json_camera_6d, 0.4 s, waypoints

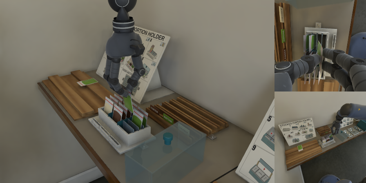R -34 -10 805, 2 89 45, -84 26 -48, 0, tips 0 -10 176, 15 12 177, -15 13 177. Base. Camera 518, -1 -90 -44
{"arm": {"position": [-0.034, -0.010, 0.805], "rotation": [0.547, 0.368, -0.752, -0.837, 0.261, -0.481], "gripper": 0.000, "thumb": [0.000, -0.010, 0.176], "index": [0.015, 0.012, 0.177], "middle": [-0.015, 0.013, 0.177]}, "base": [0.000, 0.000, 0.000]}

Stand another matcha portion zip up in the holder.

{"arm": {"position": [-0.029, 0.021, 0.811], "rotation": [0.543, 0.361, -0.758, -0.839, 0.253, -0.481], "gripper": 0.000, "thumb": [0.000, -0.005, 0.174], "index": [0.015, 0.010, 0.176], "middle": [-0.015, 0.010, 0.176]}, "base": [0.000, 0.000, 0.000]}
